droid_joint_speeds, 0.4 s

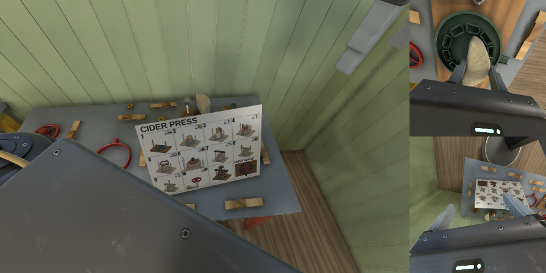R joints 156 5 -119 95 -62 64 -58, 419 -60 563, 0 0 -100, -84 54 0, 110. L joints 69 125 -110 93 -51 10 1, 7 743 123, 0 1 -100, -85 -53 -1, 50. Torso joints 740. Base. Camera 113 35 684, 50 27 -82, 47 -88 0

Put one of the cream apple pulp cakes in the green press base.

[0.00, 0.00, 0.00, 0.00, 0.00, 0.00, 0.00, 0.00, 0.05, -0.02, -0.09, -0.02, 0.05, -0.02, 0.00, 0.60, 0.000, 0.000, 0.000, 0.000]
